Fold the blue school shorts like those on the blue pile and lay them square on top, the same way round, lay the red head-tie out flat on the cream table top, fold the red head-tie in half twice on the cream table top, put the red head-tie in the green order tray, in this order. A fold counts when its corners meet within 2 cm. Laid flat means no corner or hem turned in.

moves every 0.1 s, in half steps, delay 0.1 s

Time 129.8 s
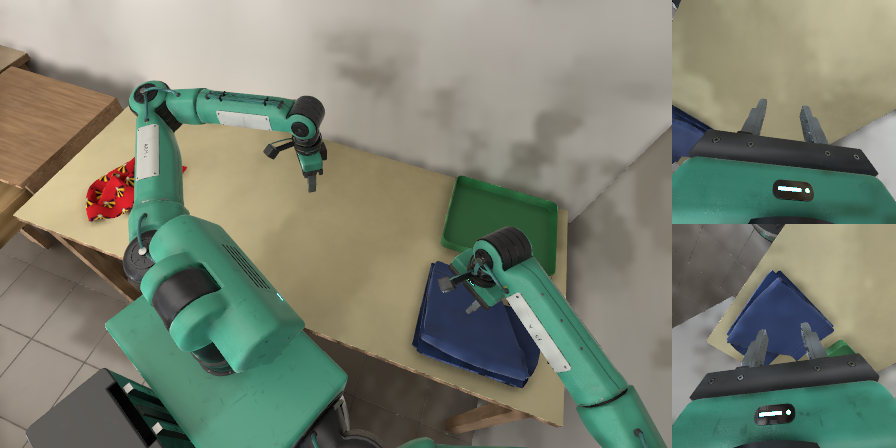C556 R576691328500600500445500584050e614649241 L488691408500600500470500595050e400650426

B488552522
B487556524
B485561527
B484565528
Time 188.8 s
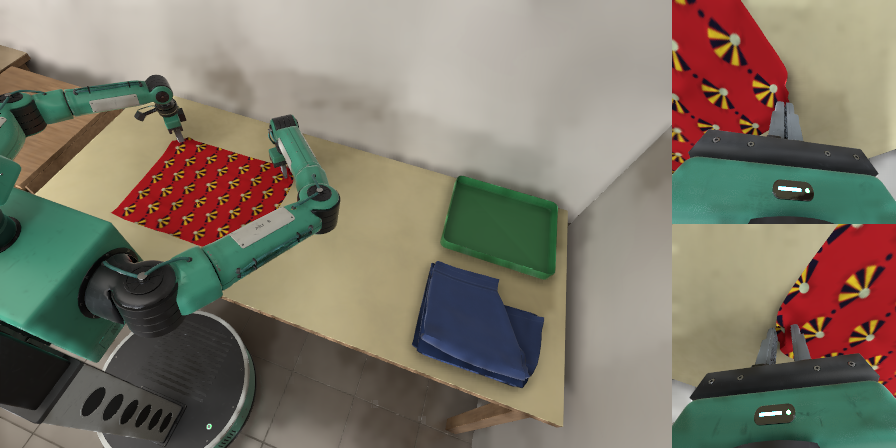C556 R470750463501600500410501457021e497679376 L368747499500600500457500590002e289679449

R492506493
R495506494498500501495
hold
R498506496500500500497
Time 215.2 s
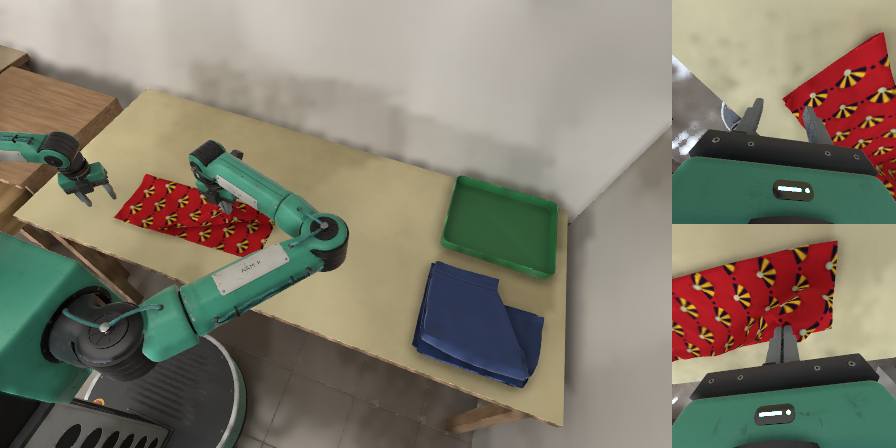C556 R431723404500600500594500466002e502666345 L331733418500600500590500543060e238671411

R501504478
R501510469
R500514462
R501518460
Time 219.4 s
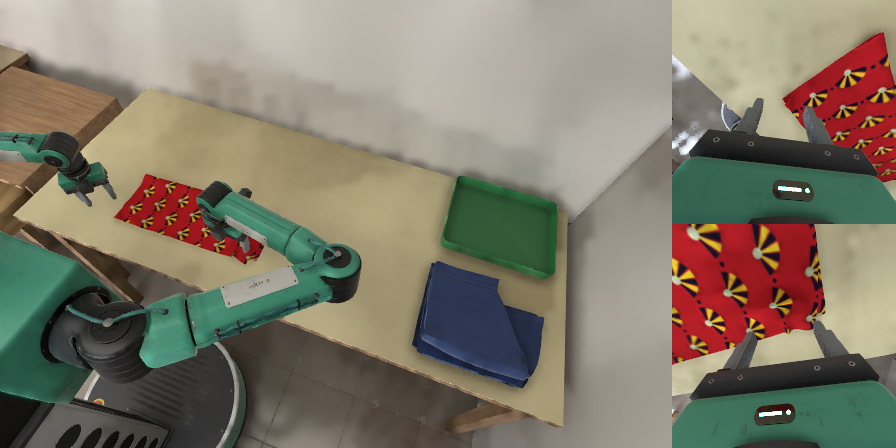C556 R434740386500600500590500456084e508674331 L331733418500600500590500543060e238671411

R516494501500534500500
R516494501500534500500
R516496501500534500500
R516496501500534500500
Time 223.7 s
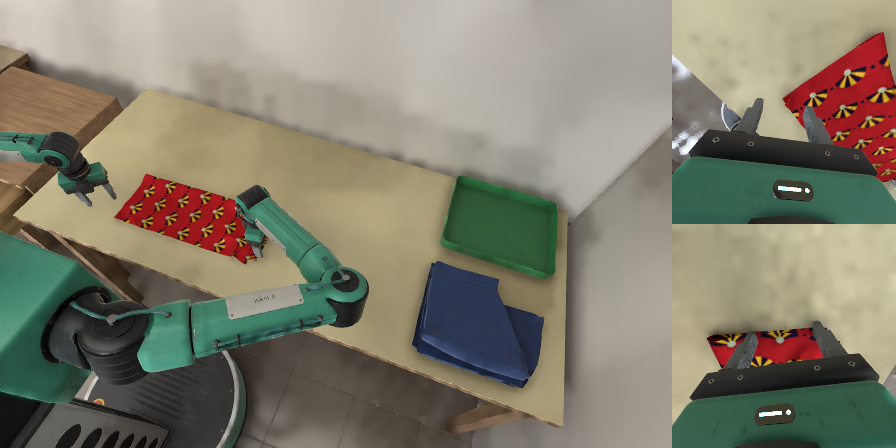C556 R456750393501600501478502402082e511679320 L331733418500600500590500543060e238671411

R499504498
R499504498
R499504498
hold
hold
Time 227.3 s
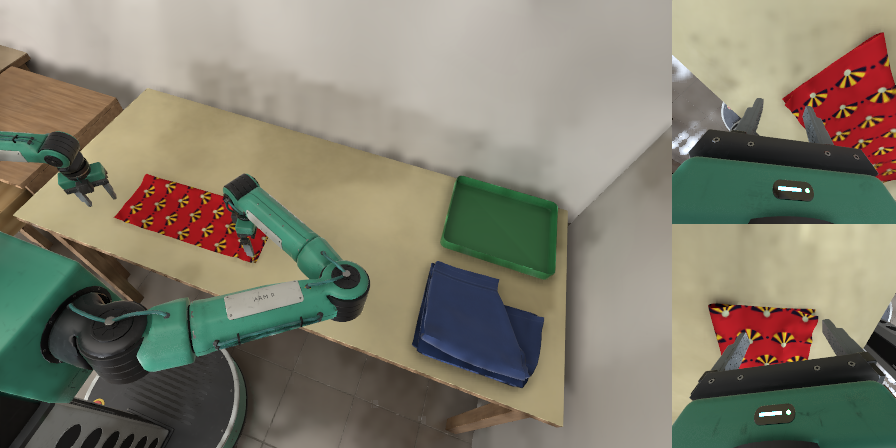C556 R450737391500600500492500400109e512674322 L331733418500600500590500543060e238671411

R490496498500494500500 L511496504500504500500
R480492500500486500492 L522494510500508500492
R468490502500476500500 L536492516500512500500
R460490503500470500492 L547490520500516500492
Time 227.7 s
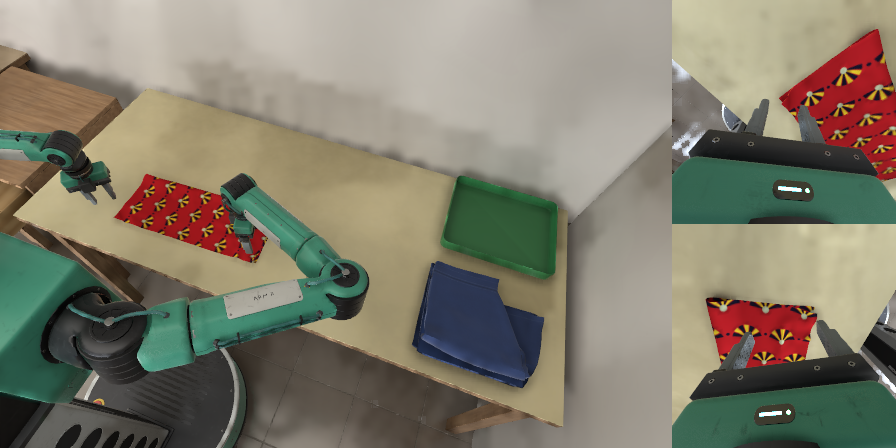C556 R448736391500600500497500400093e511674323 L333732419500600500592500540044e240671413

R455490503500468500500 L553490520500518500500
R454490501500466500492 L555492519502520499500
R453492502500466500500 L558494520502520499500
R453494504500468500492e480498542 L558494520500518500500
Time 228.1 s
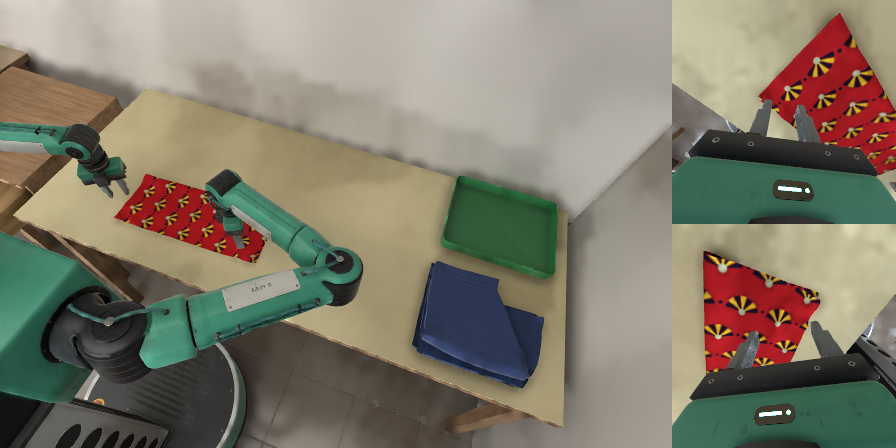C556 R439735392500600500521500402077e508675331 L344731423500600500596500527036e251672420

R453496504500468500500e480494542 L559496517500518500500
R451496503500466500492 L560498516501518497500
R449496504500466500500 L560498516501518497500
R450496506500468500492 L560498516500518500500
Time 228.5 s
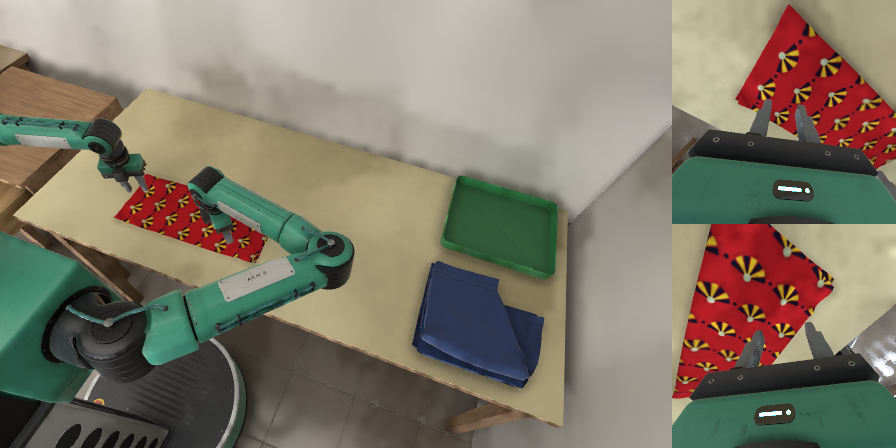C556 R428734393500600500545500410061e504674340 L357730428500600500599500514036e264673426

R452498505500468500500 L562498515500518500500e566496520
R452500505501466502492 L564500515502518499500
R450502506501466502500 L565504512502518499500
R448504506500468500492 L567508511500520500500
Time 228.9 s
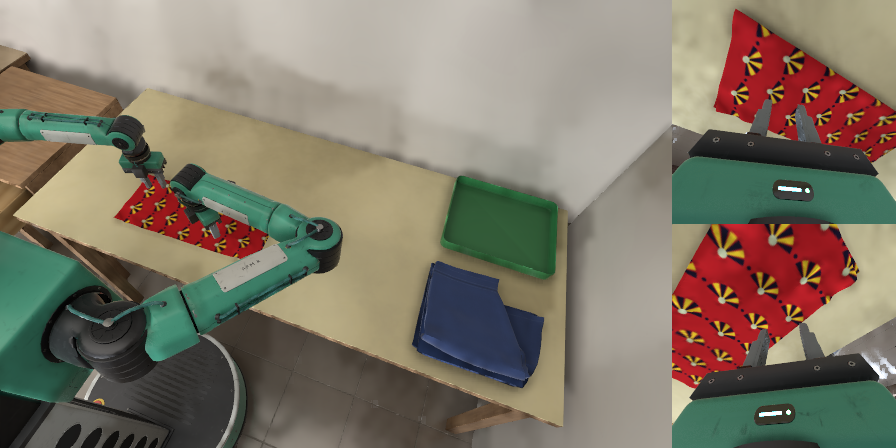C556 R418734394500600500566500425045e498674349 L371730432500600500600500500036e278672430

R448508506500468500500 L569514510500520500500
R448512506500468500497 L570518509502518499500
R446516507500466500500 L572524509502518499500
R446518507500468500500 L572528509501520497500
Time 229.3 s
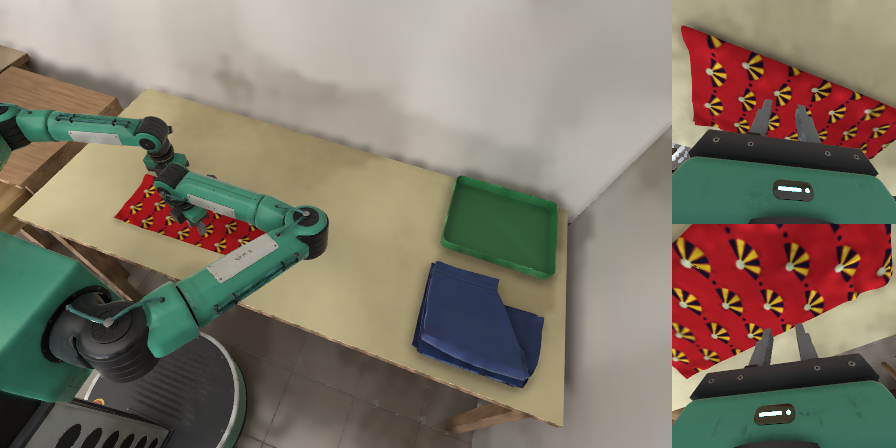C556 R406736396500600500582500443034e490676358 L386733434499600499599501485036e293674432

R451518507501472502500 L567528507501518497500
R457516507501474502500 L557524505502514499500
R467512504500480500500 L546518503502510499500e548504495
R477508502500486500500 L531512501502508499500
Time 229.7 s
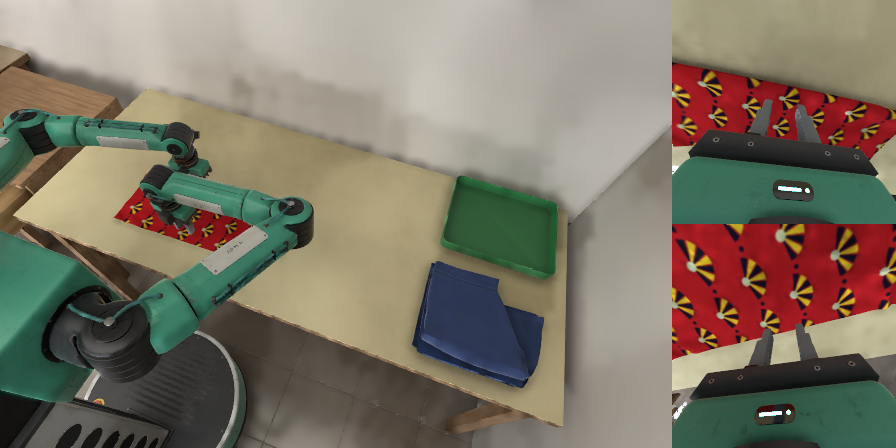C556 R397740398500600500592500461034e482678365 L400739436500600499596500473036e308678432

L513504500
R495500498
hold
R499498498
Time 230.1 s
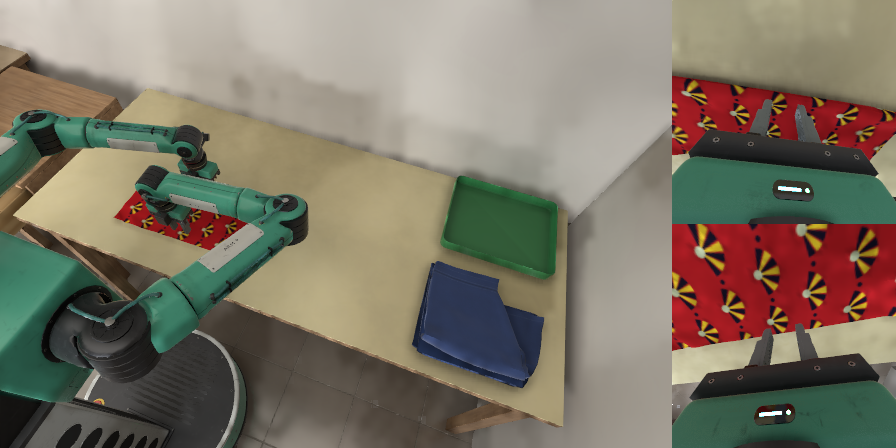C556 R393741399500600500595500469034e479679367 L405741437500600500595500469036e312678431

hold
hold
R499504498 L499504498
R499512498 L501510497
R499520498 L501518497
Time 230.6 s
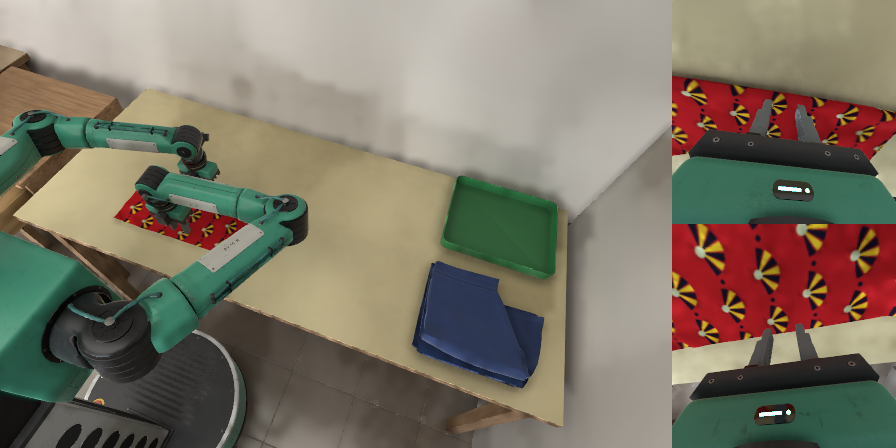C556 R393742399500600500595500469034e479679367 L405742437500600500595500469036e312678431

R500524500 L501524497500502500500
R500522500 L499524498
R499520498 L499520498
R499516498 L501514497
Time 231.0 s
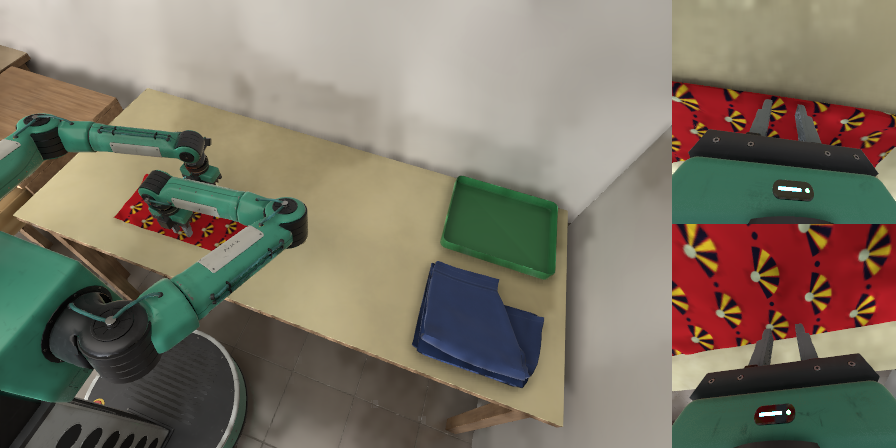C556 R393747399500600500595500469034e479682367 L406747436500600500595500468036e313681431

R499510498 L501510497500500500497
hold
L499500498
hold
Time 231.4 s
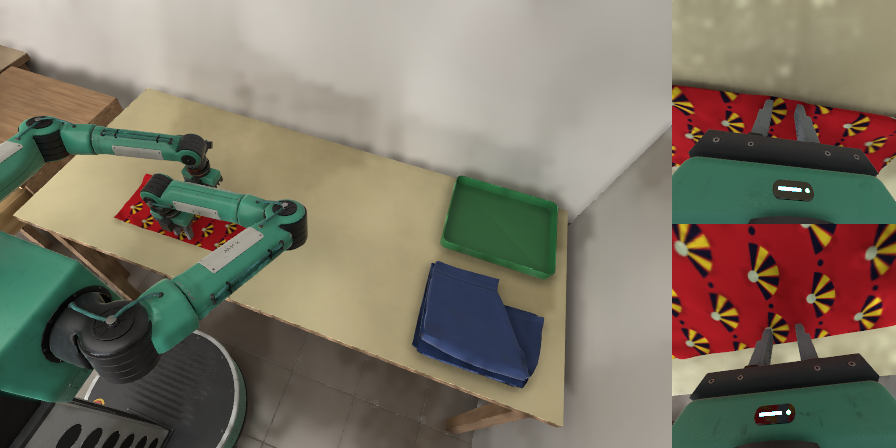C556 R393749399500600500595500469034e479683367 L406749436500600500595500468033e313682430

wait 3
R500500500 L499500498
R499504498 L499502498
R499506498 L499506498
R499504498 L499506498
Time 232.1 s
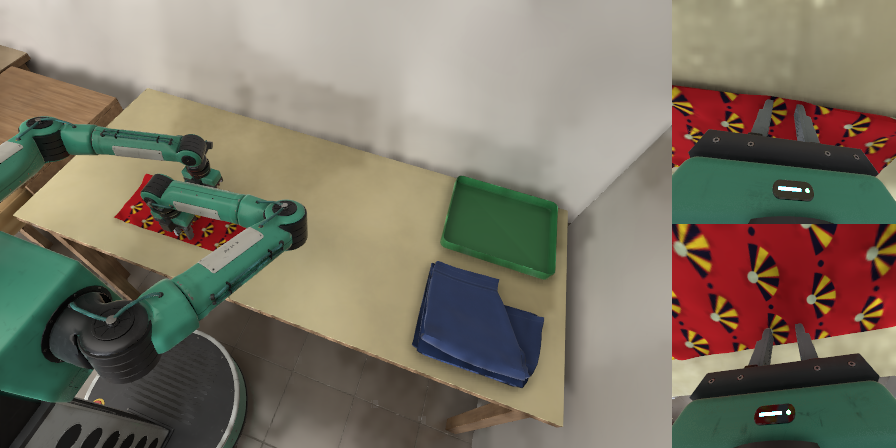C556 R393750399500600500595500468034e479684367 L406750436500600500595500468033e313682430

R499504498 L499506498
R499506498
hold
hold
hold
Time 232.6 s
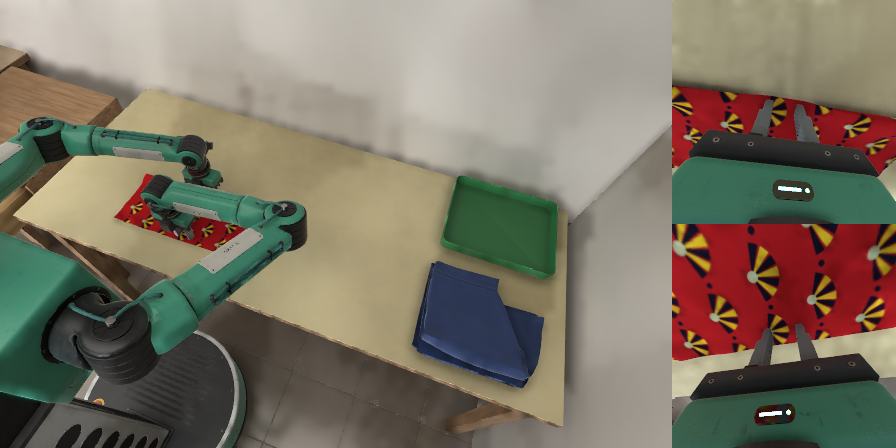C556 R393750399500600500595500468034e479684367 L406750436500600500595500468033e313683430

R499506498501498502500
L499506498500500500500
R499504498500500500500
L499504498
hold
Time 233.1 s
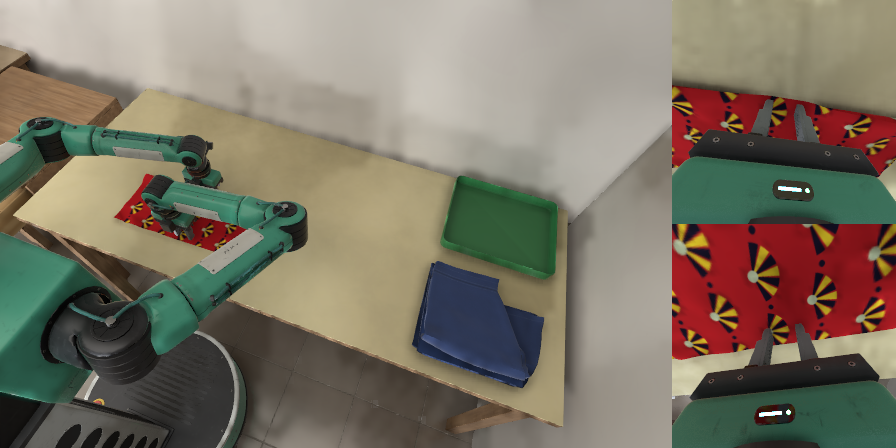C556 R393750399499600500595501469034e479684366 L406750436500600500595500468033e314683430

hold
R499504498500500500492 L499504498500500500492
hold
R499504498500500500492 L497506499500500500492
R499506498500500500492
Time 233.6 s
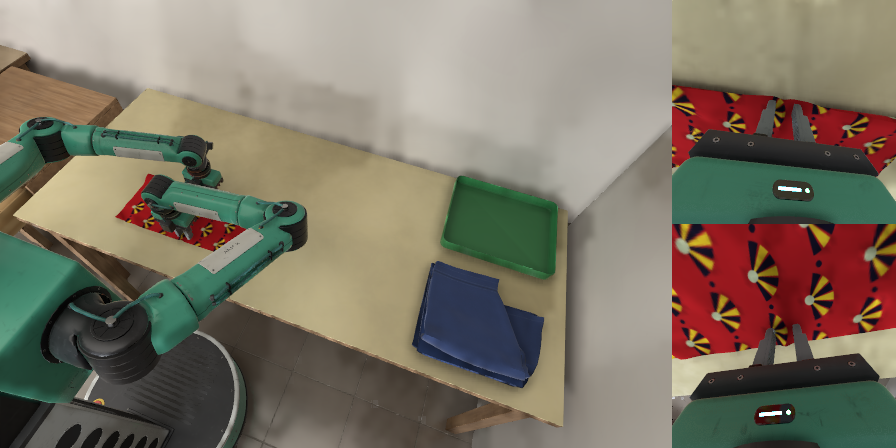C556 R393750399500600500595500469026e479684366 L406750436500600500595500468025e314683430

R499506498500500500492 L497504499500500500493
R499504498500500500492
R499506498500500500494 L499506498500500500496
R499506498500500500496
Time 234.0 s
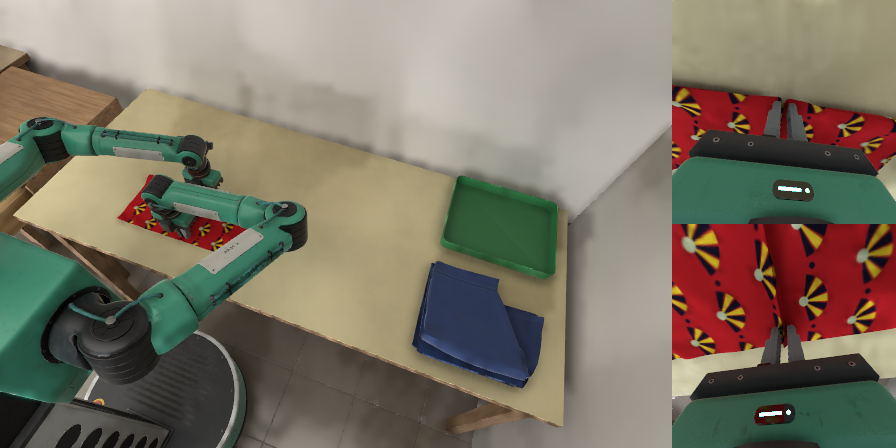C556 R393750399500600500595500469011e479684366 L406750436500600500595500468010e314683430

R499504498500500500497 L499506498500500500497
R499504498500500500497
R499506498
L499504498
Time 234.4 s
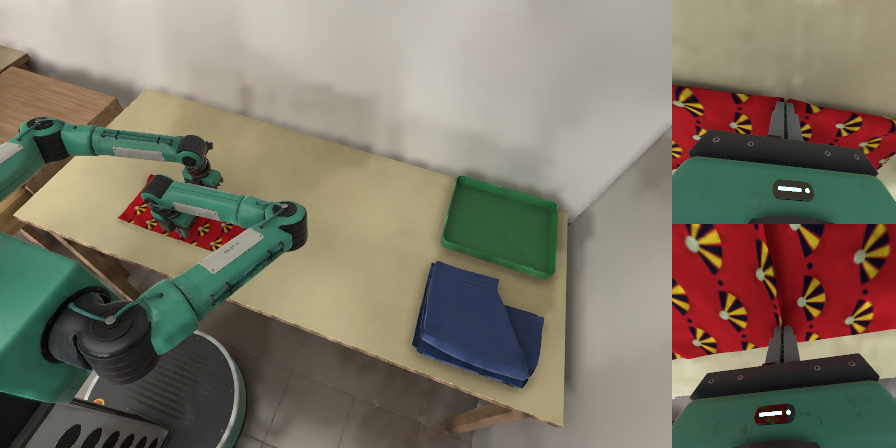C556 R393750399500600500595501469002e479684366 L406750436500600500595500468002e314683430

hold
R499504498
L499506498
hold
R499506498
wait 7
R501494497 L499494498
R501482497 L499482498
R501464497 L500464500
R500450496 L501450497500498500500
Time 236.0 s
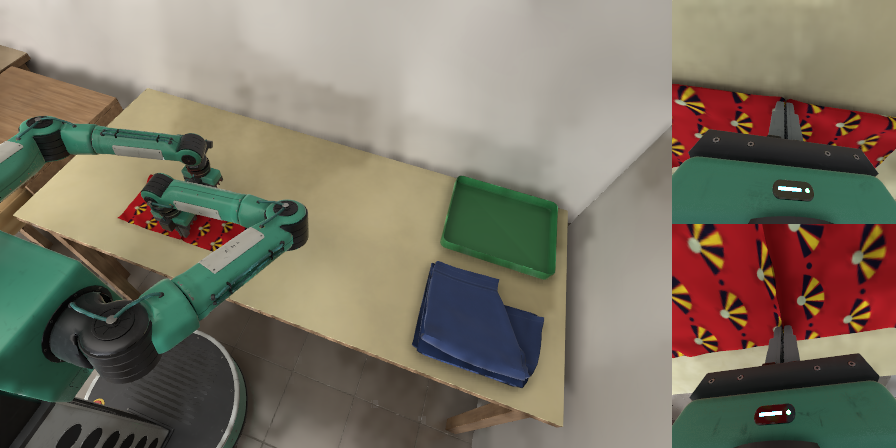C556 R393749399499600500595501469002e479683366 L406749437500600500595500468002e313682430

R502446495 L503446497
R505448496 L505446496
R507454497 L505454496
R505460497 L505460497
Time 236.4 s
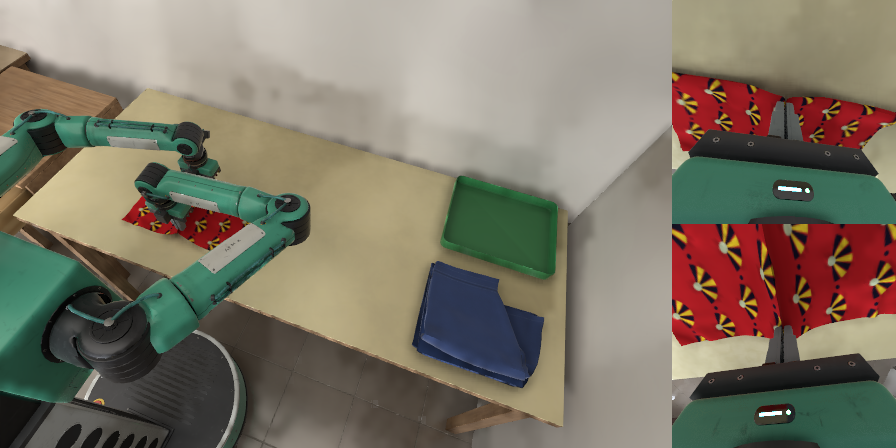C556 R394737398499600500595501469002e481678367 L407737436500600500595500469002e313677431

R503468497 L505468497
R503478497 L503478497
L501488497
R499496498
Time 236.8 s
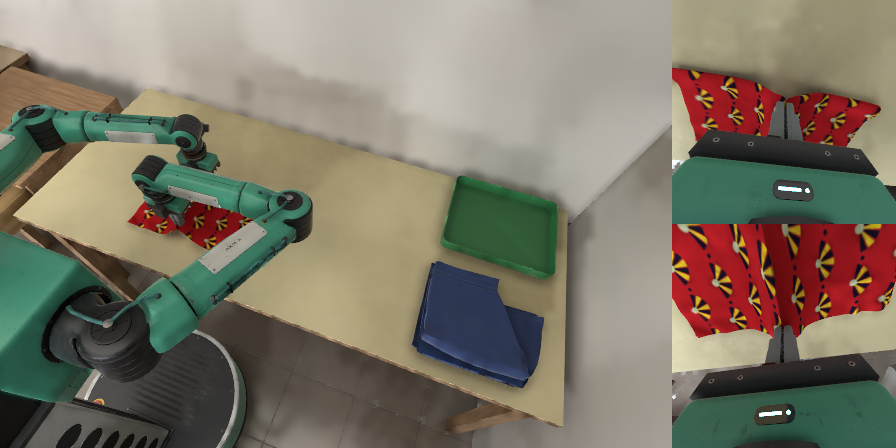C556 R395731398500600500595501469002e482674366 L408731436500600500595500469002e314674432

hold
hold
R501488497 L501488497
R505474496 L505474496
R511460495 L511460495e513476500
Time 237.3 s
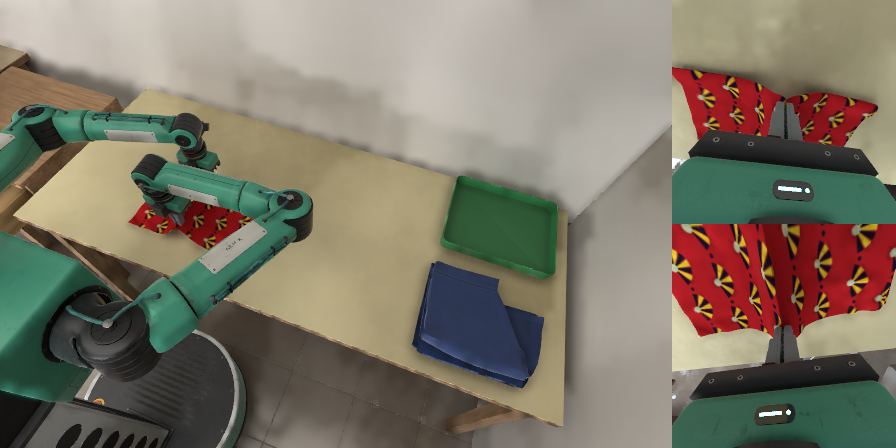C556 R396729398500600500595501469002e482673366 L408729436500600500595500469002e315673432

R515454493499498498500 L515452493
R518448492 L518446492499500498500
R518448492 L520448491
R520450491 L520450491
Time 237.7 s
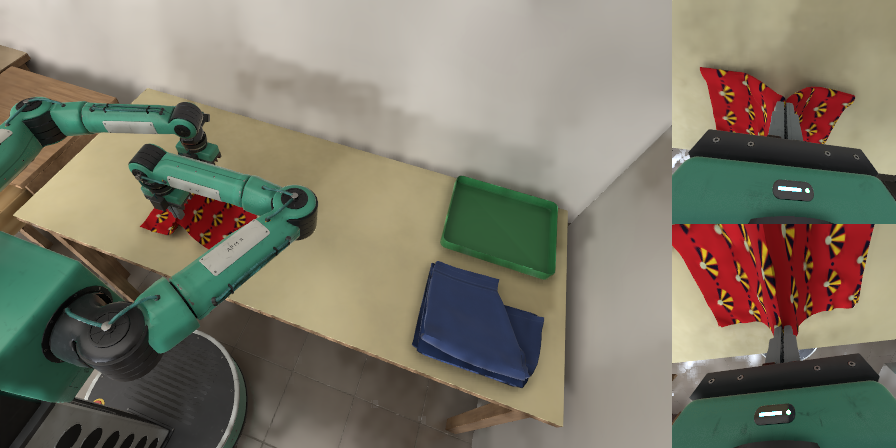C556 R399720397500600500595500470002e485668365 L411720434500600500595500469002e318668432

R520452491 L522452490
R524454489 L524452489
R525454488 L526452490
R527456487 L528456489
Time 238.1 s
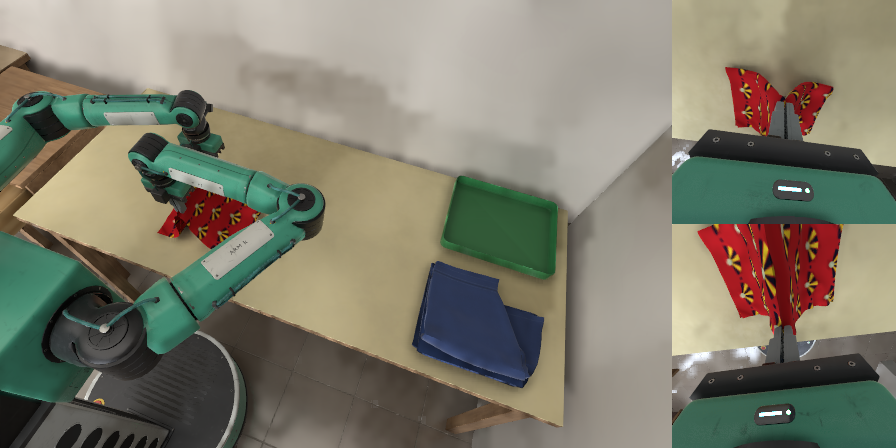C556 R404709395500600500595500470002e489662361 L417709433500600499595500469002e323663431

R530456488 L531458486
R532458488 L532458488e534472489
R531458486 L532458488
R531456486 L529456487
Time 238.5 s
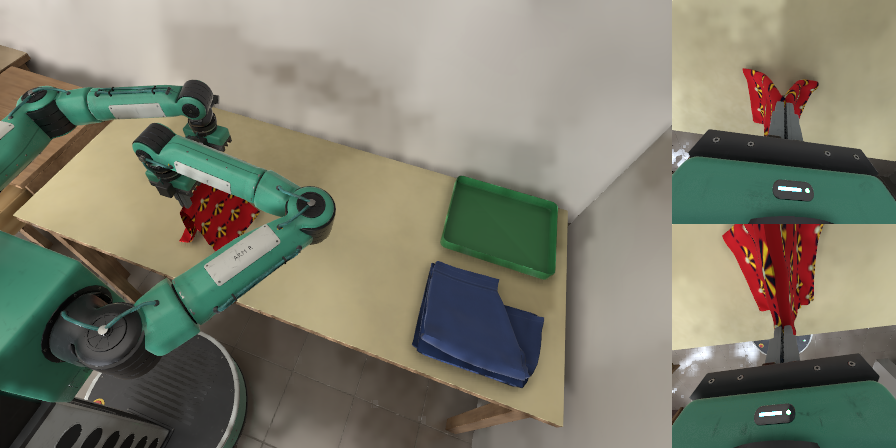C556 R411700392500600500595500470002e494657356 L424700430500600499595500469002e330658429

R529456487 L527456487
R524458491 L524458491
R518464492 L518462492
R510472493 L511472495
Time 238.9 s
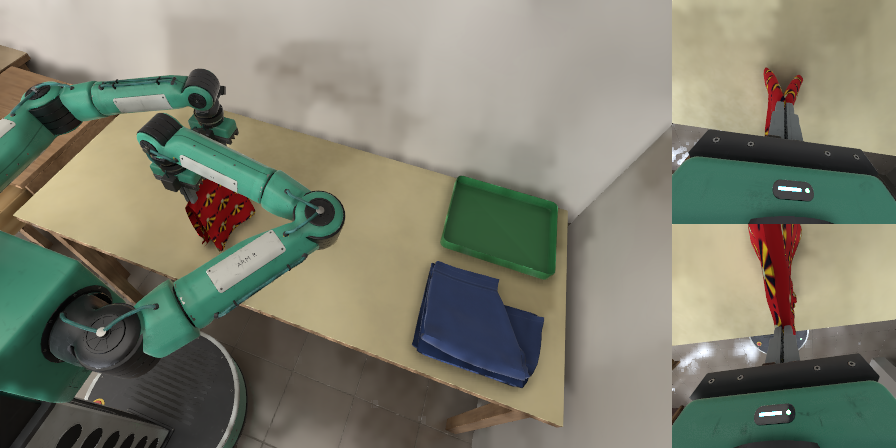C556 R418691390500600500595500470002e498653350 L430691428500600499595500469002e337652426

R506480495 L506480495
R501490497 L503488497
R499496498
R497498499
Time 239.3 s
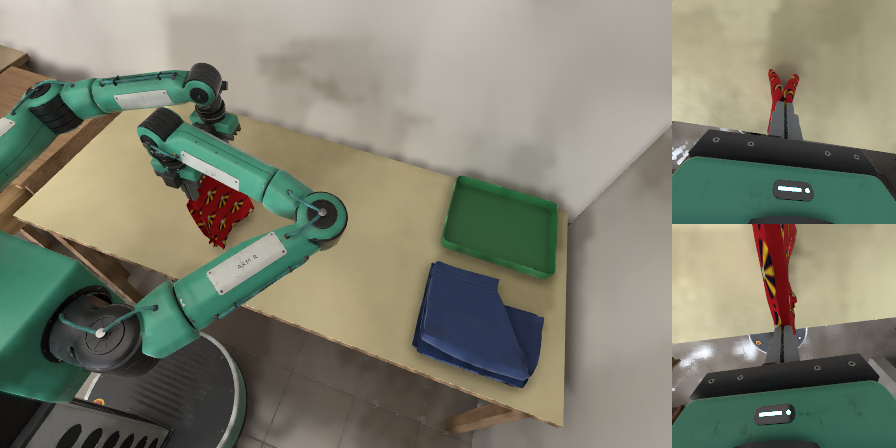C556 R419688389500600500595500470002e499651348 L432687427500600499595500469002e340650424

hold
hold
hold
L495498498
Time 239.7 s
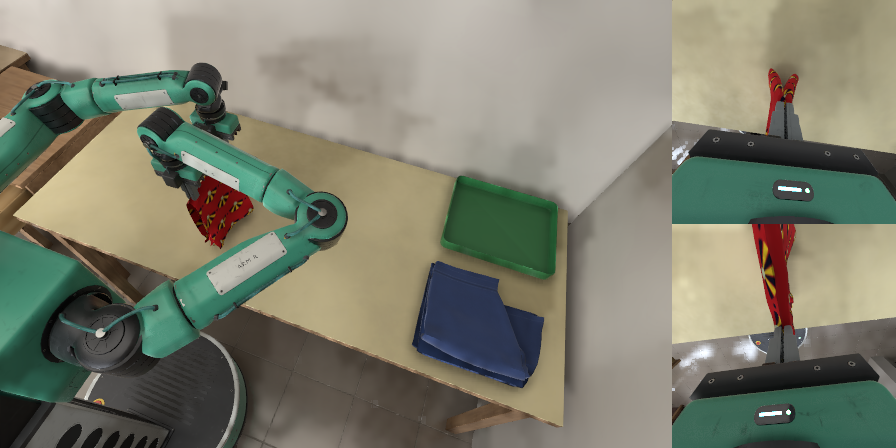C556 R419688389500600500595500470002e499651348 L432687427500600499595500469002e340650424

R496498500 L493498499
hold
hold
hold
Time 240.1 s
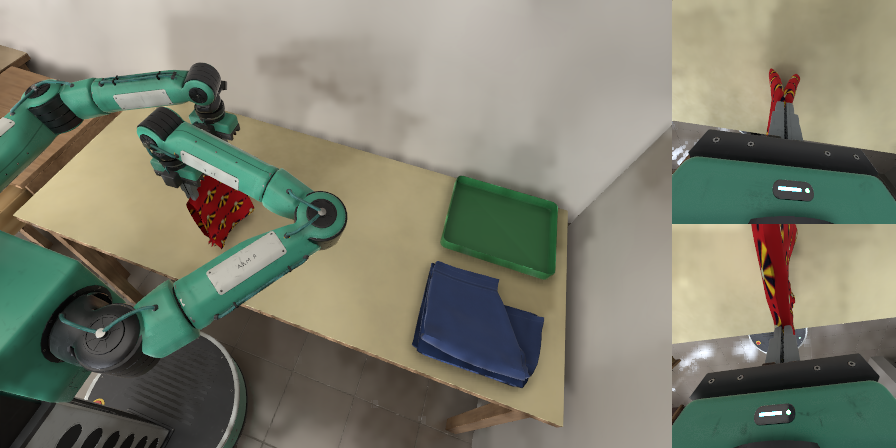C556 R419688390500600500595500470002e499651348 L432687427500600499595500469002e339650425

hold
hold
hold
hold
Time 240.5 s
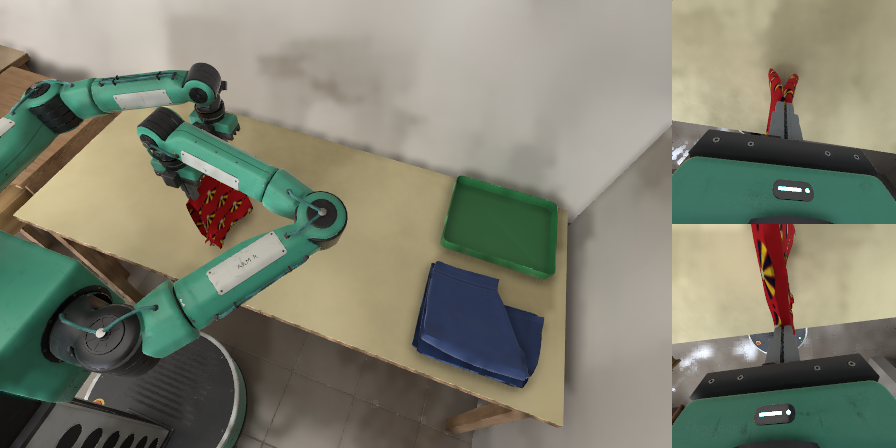C556 R419688390500600500595500470002e499651348 L432688427500600499595500469002e339650425

hold
hold
hold
hold
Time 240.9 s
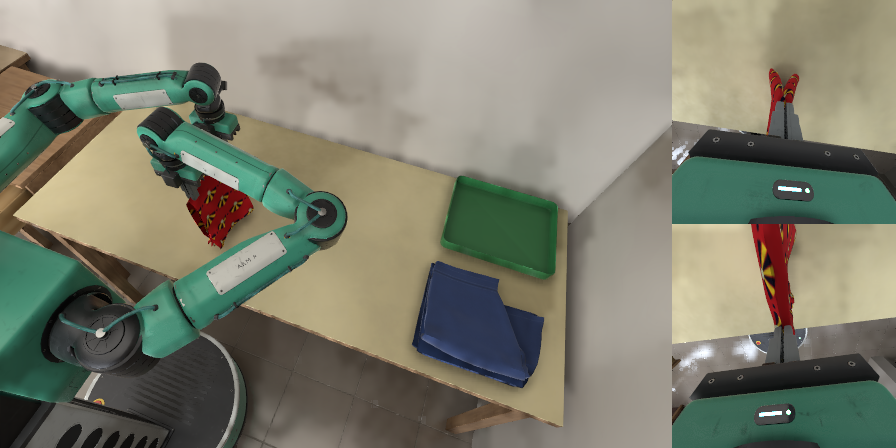C556 R419688390500600500595500470002e499651348 L432688427500600499595500469002e339650425

hold
hold
hold
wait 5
R486502502500502500500 L487500501
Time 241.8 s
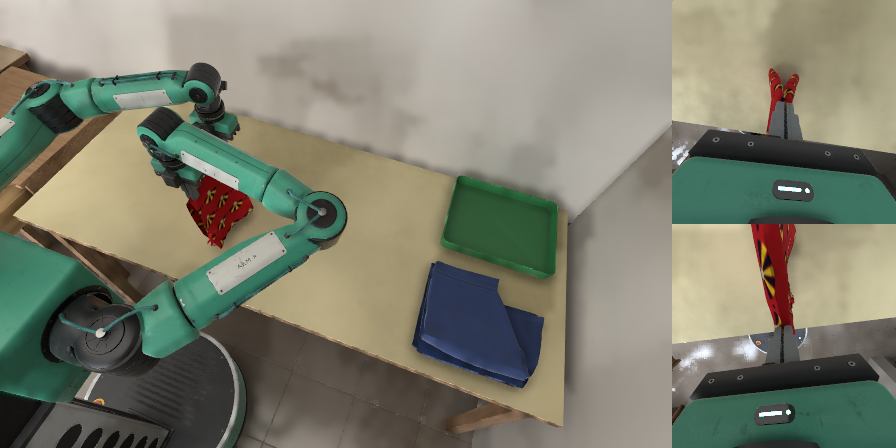C556 R419688390500600500595500470002e499651348 L432688427500600499595500469002e339650425

R472506506 L474506505
R458512510e475498531 L459512512
R449516514 L450514516e455508516
R448516515 L448514515
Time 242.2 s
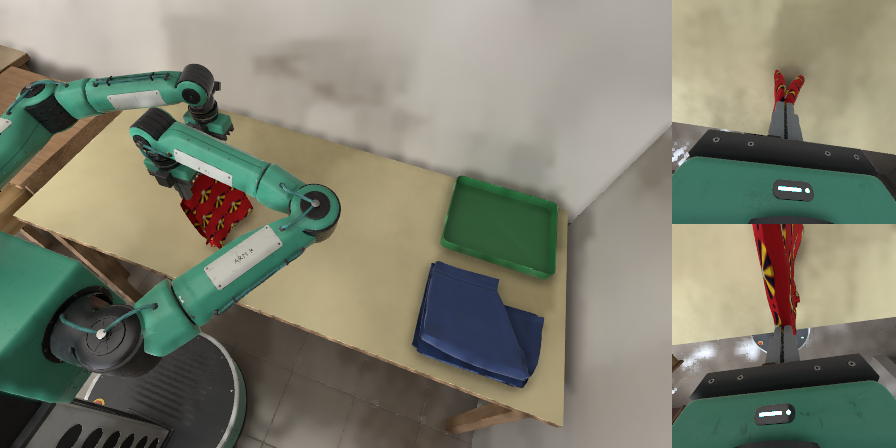C556 R413690392500600500595500469002e495651353 L426690429500600500595500469002e335652427

R448516515 L448516515503500501500
R448518515 L448520515
R448520515 L448520517
R450522516499502498500 L450520516497500499500
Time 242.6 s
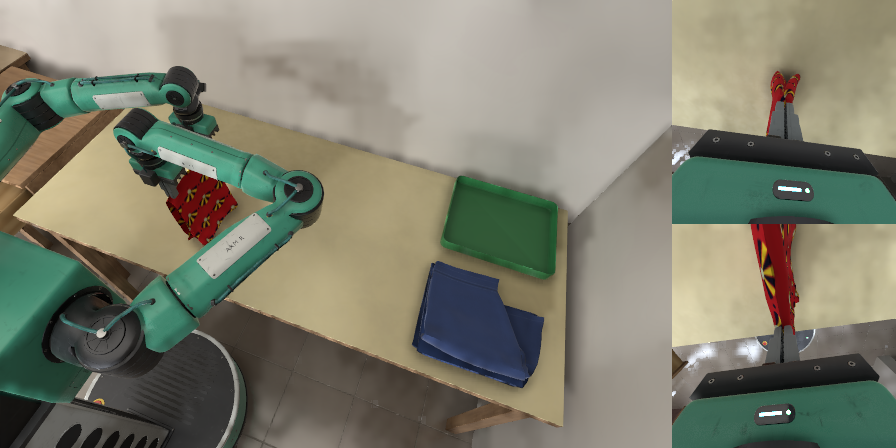C556 R402694395500600500595500469002e487652362 L415694433500600501595500469002e323654430

R452524515498502496500 L452522515498500496500
R453526513500500496500 L452526515497500495500
R453528513499500494500 L453530513497500495500
R456532514499500494500 L455532512497500495500e445520505
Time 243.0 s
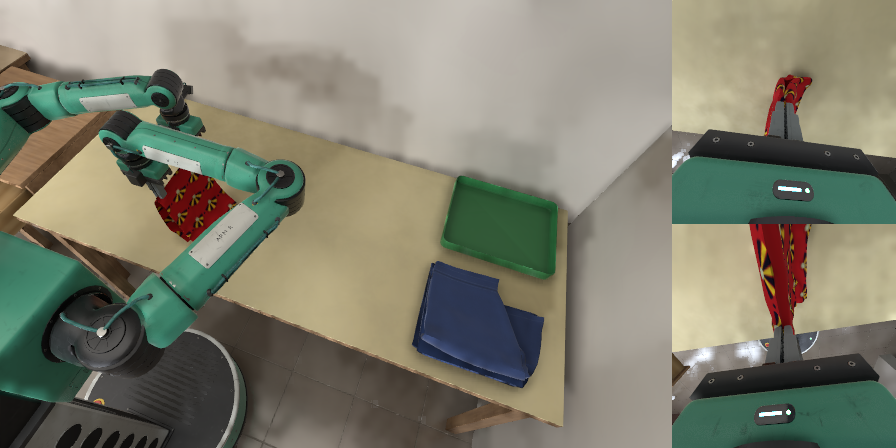C556 R392700399503600499595497468002e478654370 L404700437503600499595497469002e312659433

R458532513499500494500 L456532514499500494500
R459534512497500495500 L458532513499500494500
R459534512498500496500 L459534512497500495500
R459536512500500496500 L459536512497500495500
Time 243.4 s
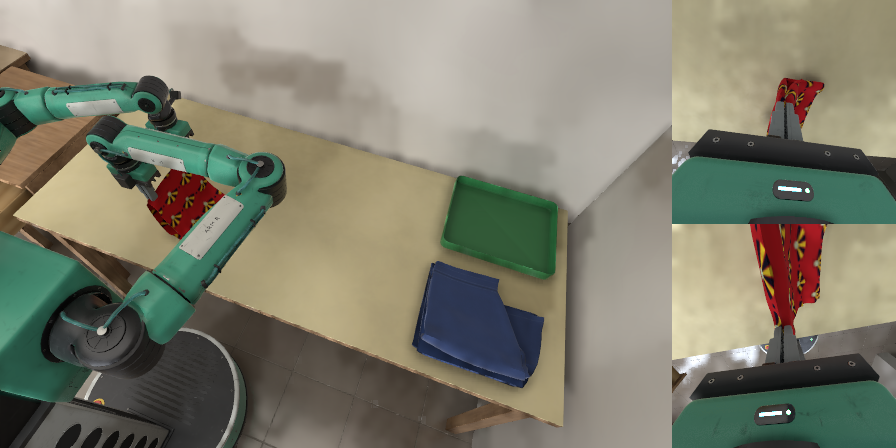C556 R382707403508600497594491468002e467656377 L395707440508600498595492469002e300663433

R461536511500500496500 L461536511
R461536511497500495500 L461536511498500496500
R463538510 L463536510497500495500
R465538510500498496500 L463538510499500494500
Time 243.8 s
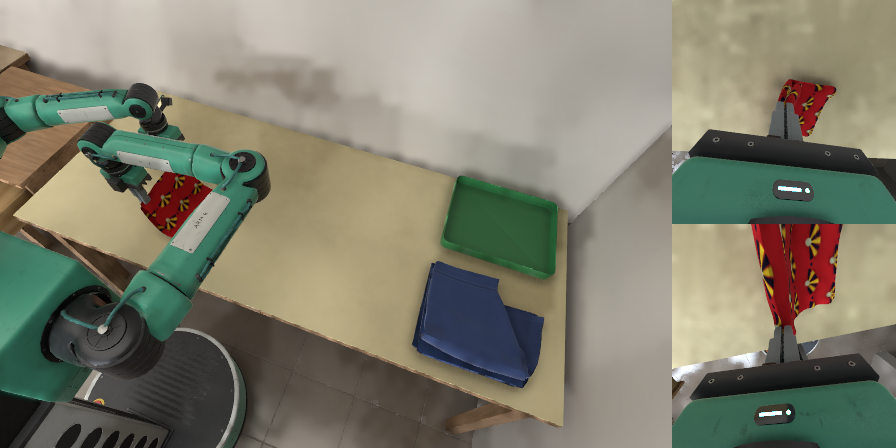C556 R373716406512599495594488468002e457660383 L386716443511599496594488469002e289669433

R465538510500498496500 L463538510500500496500
R463538510500500496500 L463540510498500496500
R463540510500500496500 L463540510497500495500
R463538510497500495500 L463536510499500494500
